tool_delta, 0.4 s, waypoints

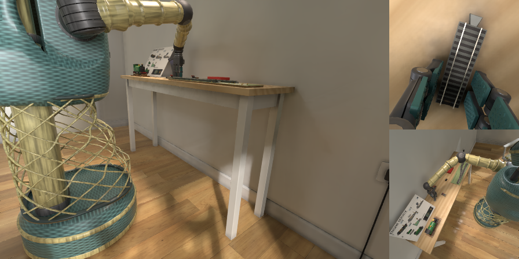R -136 35 1617, 0 100 -1, 34 1 94, 41. Base. Camera 855, 1 29 96, 100 -4 0

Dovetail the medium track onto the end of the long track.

R500500500500500500460 B500500500
